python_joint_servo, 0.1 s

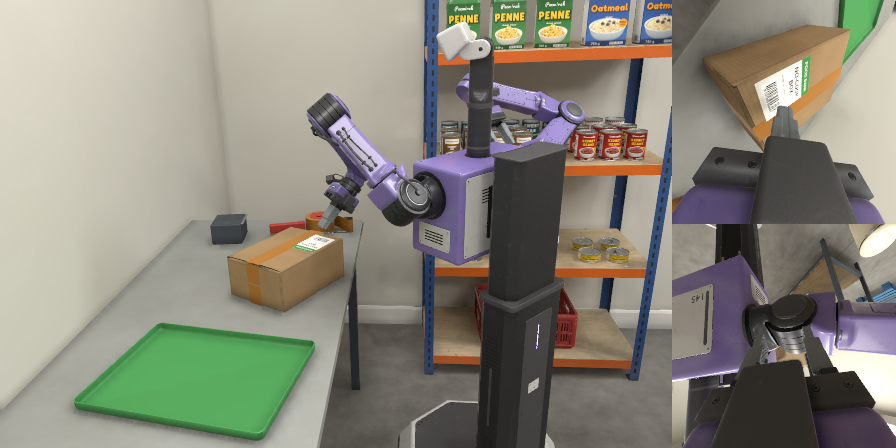R joints 158 74 64 134 67 -161 156, 151 -237 375, -68 7 -73, -11 -99 1, 51. L joints 142 20 38 121 -41 -106 -80, 420 248 171, 8 69 -72, 6 71 70, 0. Torso joints 667. Base. Camera -918 1193 777, 75 -56 -35, -61 -79 -4
right.servo_j([2.759, 1.290, 1.111, 2.334, 1.163, -2.801, 2.731])
right.gripper.move(0.051)
left.servo_j([2.478, 0.347, 0.655, 2.108, -0.712, -1.857, -1.396])
left.gripper.move(0.000)
torso.move(0.667)
base.move(0.000, 0.000, 0.000)

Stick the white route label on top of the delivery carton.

right.servo_j([2.762, 1.298, 1.105, 2.336, 1.177, -2.822, 2.747])
left.servo_j([2.437, 0.457, 0.631, 2.149, -0.811, -1.808, -1.428])
